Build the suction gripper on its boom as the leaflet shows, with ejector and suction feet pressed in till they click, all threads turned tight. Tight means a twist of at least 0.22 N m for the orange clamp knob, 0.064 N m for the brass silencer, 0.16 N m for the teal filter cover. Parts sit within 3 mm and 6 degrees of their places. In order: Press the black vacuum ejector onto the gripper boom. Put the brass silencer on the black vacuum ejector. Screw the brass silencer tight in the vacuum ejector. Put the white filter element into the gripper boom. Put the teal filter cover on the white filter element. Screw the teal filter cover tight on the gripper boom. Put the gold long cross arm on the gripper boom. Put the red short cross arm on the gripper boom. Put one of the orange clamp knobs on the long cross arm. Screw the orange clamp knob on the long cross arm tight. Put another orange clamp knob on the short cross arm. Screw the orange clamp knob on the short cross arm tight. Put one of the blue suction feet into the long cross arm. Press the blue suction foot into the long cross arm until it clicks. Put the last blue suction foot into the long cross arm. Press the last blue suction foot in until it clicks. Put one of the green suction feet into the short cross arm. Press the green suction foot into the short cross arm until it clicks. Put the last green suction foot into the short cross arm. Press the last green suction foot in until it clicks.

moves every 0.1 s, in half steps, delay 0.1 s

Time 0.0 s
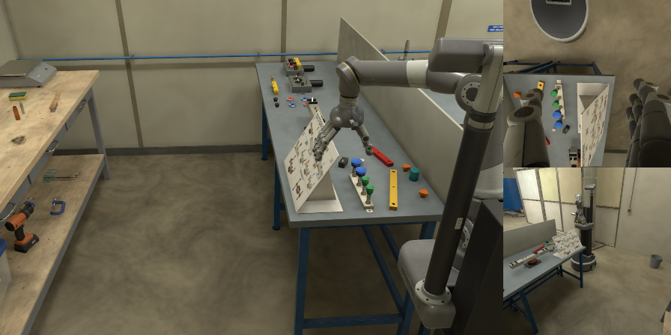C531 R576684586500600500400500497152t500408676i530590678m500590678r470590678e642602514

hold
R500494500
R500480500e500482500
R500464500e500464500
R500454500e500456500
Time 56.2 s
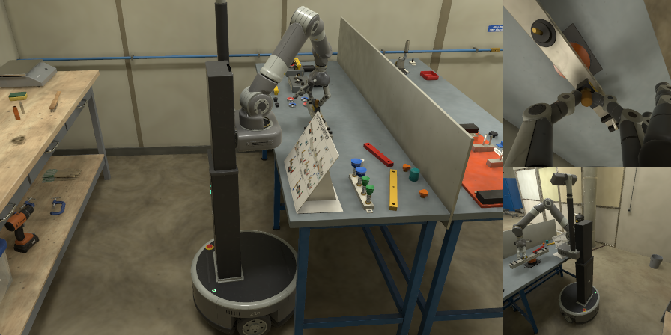C531 R583728802497600502424497564014t500479675i530615664m500517677r470613666e552605724

R500498500500594500500i500492505r500494504
R500498500500602500500i500492505m500485494r500492505
R500498500500602500500i500492505
R500498500500600500500t500510496i500492505r500495503
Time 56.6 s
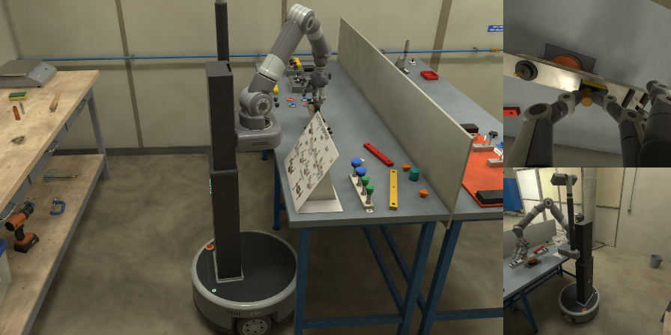C531 R583728802499600503489497599014t500479675i530606671m500516677r470605672e546603728

R500498500500602500500i500492504r500496502
R500498500500602498500i500493504
R500498500500602498500i500494503r500497501
R500498500500602500500r500497501
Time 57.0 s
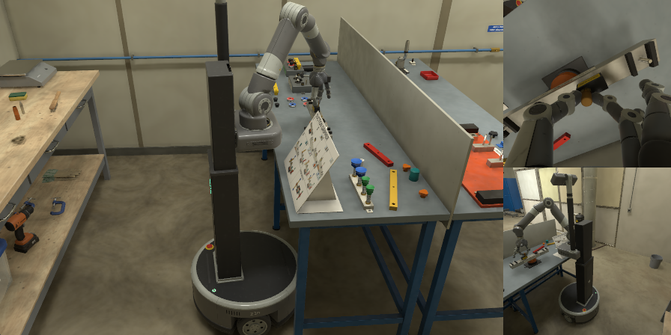C531 R583728802502600502555497584014t500479675i530598675m500516677r470601674e542602730

R502498500500600500500r500497501
R502498500500600500500r500496502
R500498500500602498500
R500498500500602498500
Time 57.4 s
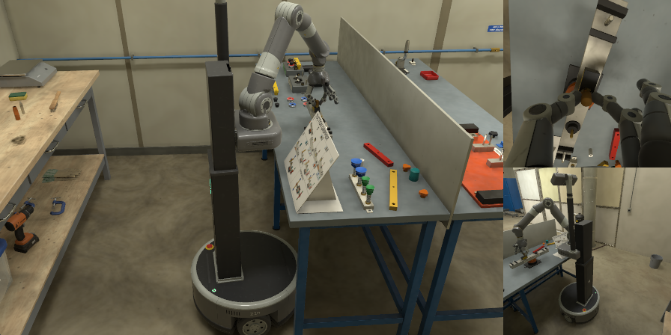C531 R583728802503600500599497510014t500479675i530595676m500516677r470596676e536601736

R500498500500602500500
R502500500500604500500
R502500500500606498500
R502498500500606498500
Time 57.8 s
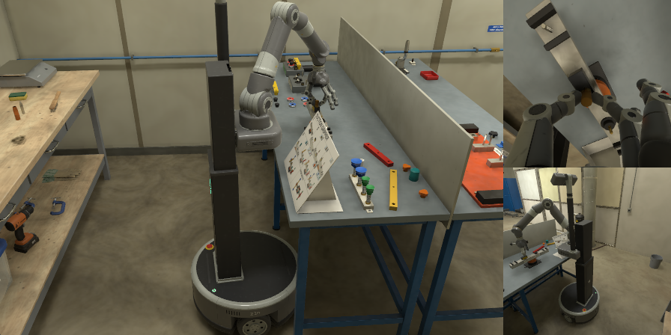C531 R583728802502600497576497435014t500479675i530595676m500516677r470596676e531602740

R502498500500606500500
R502500500500606500500
R502500500500606500500
R502498498500602500500
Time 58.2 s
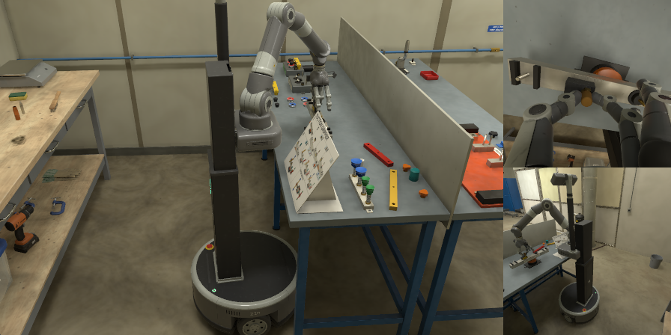C531 R583728802500600497515497401014t500479675i530595676m500516677r470596676e529603743

R502498498500594498500
R502498498500582498500
R502498498500566500500
R500500500500538502500
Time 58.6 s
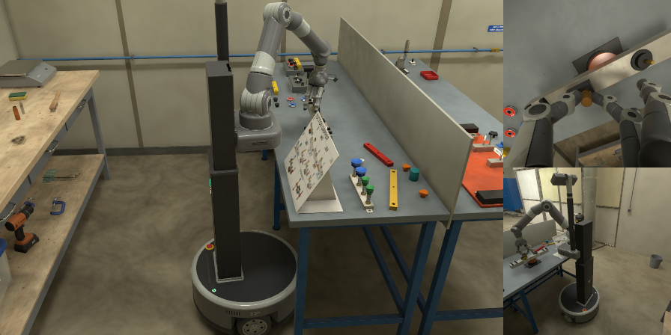C531 R583728802498600498445497417014t500479675i530595676m500517677r470596676e525604747

R498500500500512500500
R498500500500502500500
hold
hold
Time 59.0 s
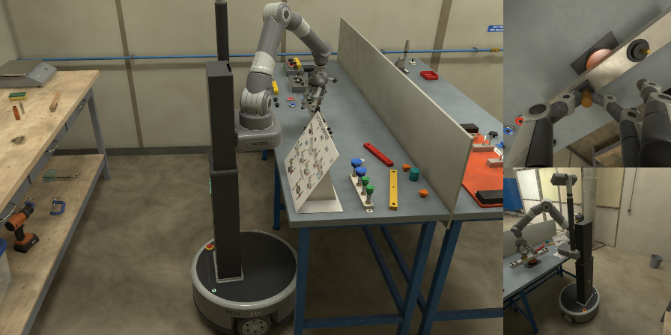C531 R583728802498600498440497420014t500479675i530595676m500517677r470596676e525604747

Rt500506498m500492497
Rt500501500m500499500
Rt500499500m500501500
Rt500497500m500502500
R500500500t500496500m500503500
R500496500t500495500i500507497m500506500r500507497
R500472500i500517491r500517491
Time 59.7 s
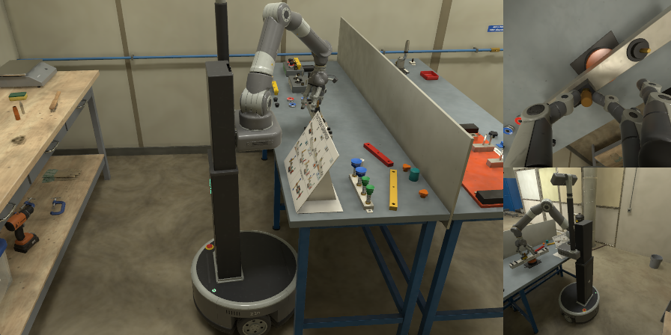C531 R583728802498600498440497420022t500475675i530597676m500521677r470597676e524604747

R504448499i500517490m500504500r500517490
R522432494i500514491r500513491
R541436485500498500500i500511491
R561472467500488500500i500510491r500507495
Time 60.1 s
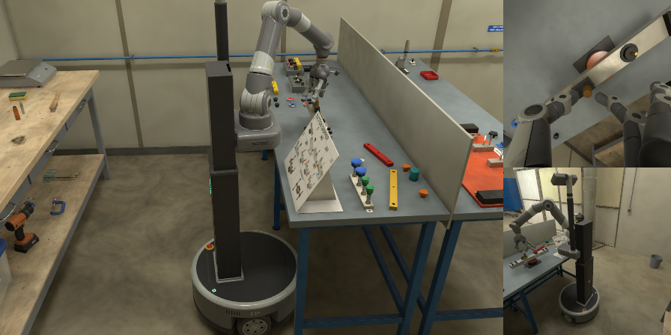C531 R587715801498600498441497420029t500473675i530617664m500525678r470611668e524601743

R570516450500478500500i500505496m500501500r500514488
R575548439500472500500r500513489
R574562432500468498500i500505496
R569564424500468498500i500505496r500505496
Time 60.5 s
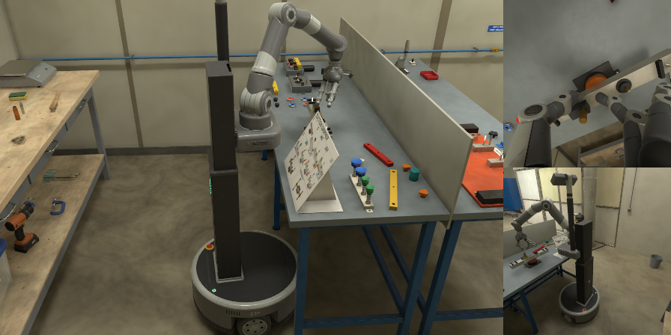C531 R604723788499600497458497409029t500473675i530621661m500525678r470621660e533604742

R565558417502468498500t500497500i500504496m500503500r500505496
R558550407502470498500r500503497e553508469
R551542400502472498500i500503497
R543532392502474498500i500503497r500502498
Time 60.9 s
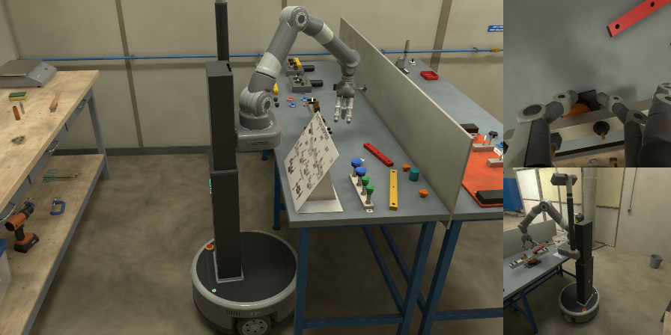C531 R615733771499600498478498402034t500471676i530621660m500528678r470623658e542606739

R536524387500474500500
R530516384500476500500
R526514383500478500500i500503497
R525512380500478498500
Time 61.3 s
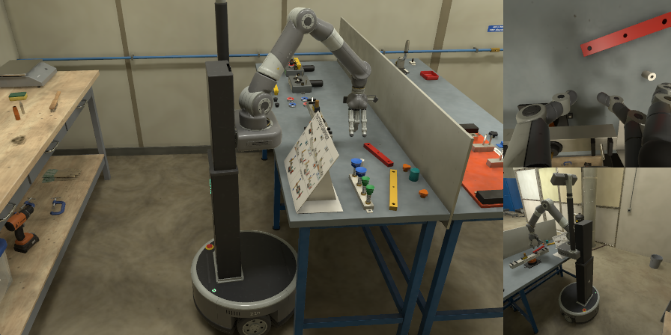C531 R623738746499600499498499400035t500470676i530620661m500528678r470623659e550605728

R524512382502478498500
R526512383500478500500i500503497
R524516384500480500500
R509528396500482500500i500503497
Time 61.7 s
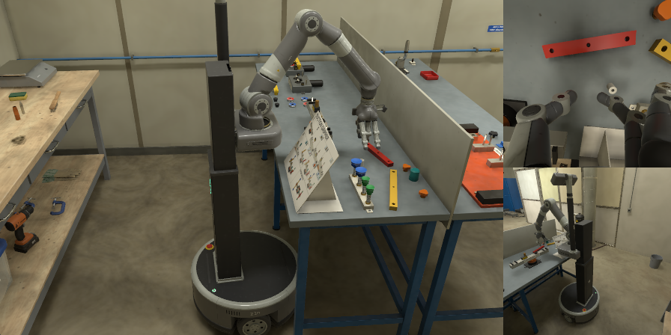C531 R630742716500600500517500402035t500470676i530618662m500528678r470623659e557606714

R492538413500484500500i500506494
R481544450
R481542482498498500500
R486526497
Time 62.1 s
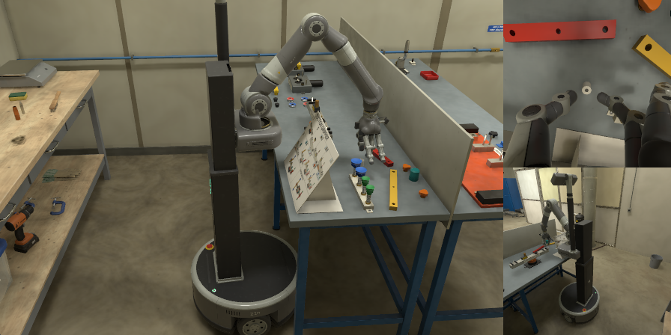C531 R627750704500600501525501403035t500470676i530619662m500528678r470623658e560607708

hold
hold
hold
R500522502
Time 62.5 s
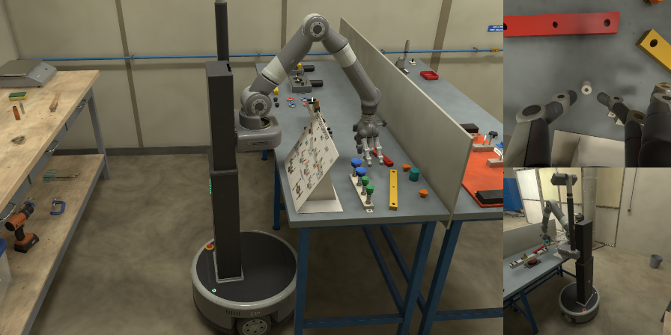C531 R626752704500600500525500403035t500470676i530619662m500528678r470623658e561608708

R500542502500502500500
R500546500
R500538500t500503500m500497500r500502498
R498522500t500511500m500489500
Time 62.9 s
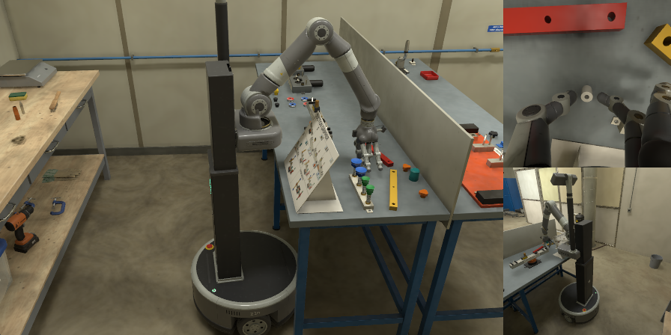C531 R626760704499600500524500403035t500470676i530619662m500528678r470623658e566612709

hold
R500500500t500502500i500505495m500497500r500502498
Rt500505498i500503497m500492497r500499500
Rt500509496i500499501m500486494r500496504
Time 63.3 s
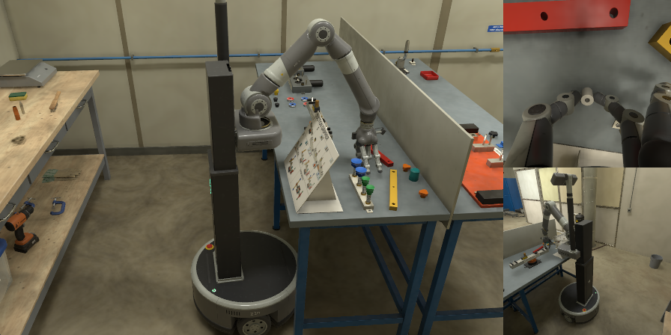C531 R626762704500600500524500403021t500477676i530619662m500521678r470622660e567613709

Rt500511496i500496503m500484494r500493506
Ri500494504r500493505
Ri500494504r500493505
R500496502i500492505r500493505
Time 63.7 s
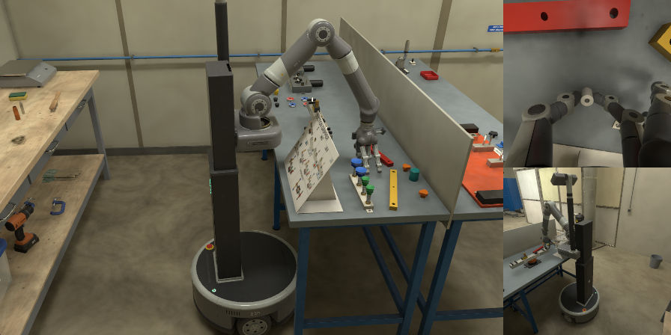C531 R626762704500600500524500403017t500479675i530612667m500519677r470612667e567613709

R497480507i500492505r500493505
R491464517i500492505
R480452543i500493504r500498501
R468450571500502500500i500495503r500501499
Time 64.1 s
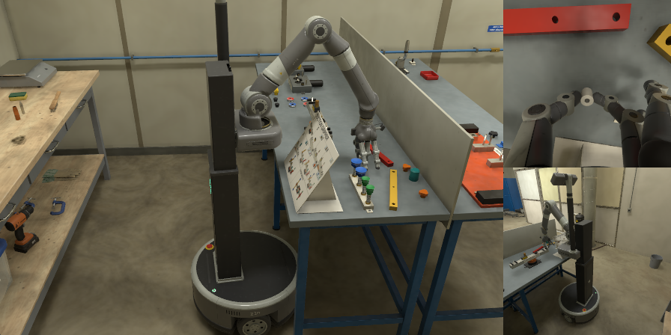C531 R624755709500600500524500403017t500479675i530603673m500519677r470606672e562609711

R463448587500504500500e445464530
R461446590i500497501r500498501e444468528
R461446588500504502500e442470528
R459446590r500496502e445474524
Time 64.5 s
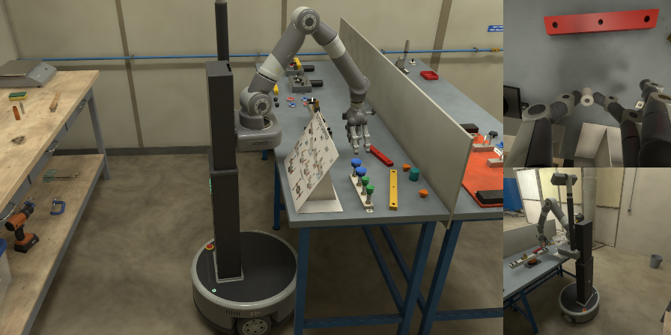C531 R616745726501600500522500402017t500479675i530599675m500519677r470606671e552603716

R455446589500504502500i500497501r500496502e444476518
R451448586500504500500
R448450584500504500500i500497501r500496502
R442450581500506502500
